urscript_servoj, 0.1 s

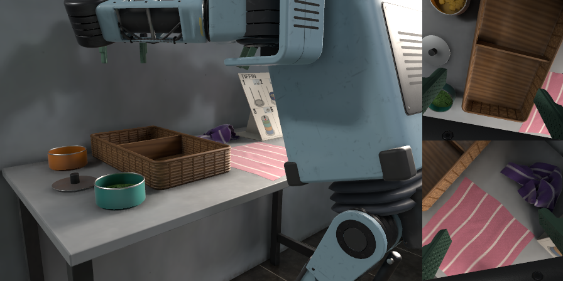R joints 133 44 -100 119 100 -68 20, 444 -117 300, 24 29 -93, 82 -57 3, 110. L joints 107 40 -63 85 86 -116 44, 534 276 318, 0 0 -100, 0 -100 0, 110. Torso joints 469. Base. Camera -393 734 304, 75 -63 -22, -65 -76 0
servoj([2.3143, 0.7741, -1.7370, 2.0813, 1.7388, -1.1865, 0.3453]) # right
rq_move(0) # right
servoj([1.8614, 0.6987, -1.1000, 1.4786, 1.5036, -2.0180, 0.7599]) # left
rq_move(0) # left
set_torso([0.469])
set_base([0.000, 0.000, 0.0000])

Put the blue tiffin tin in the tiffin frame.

servoj([2.3272, 0.7519, -1.7452, 2.0697, 1.8110, -1.3120, 0.4016]) # right
servoj([1.8572, 0.6988, -1.1018, 1.4776, 1.5024, -2.0152, 0.7584]) # left
set_torso([0.470])
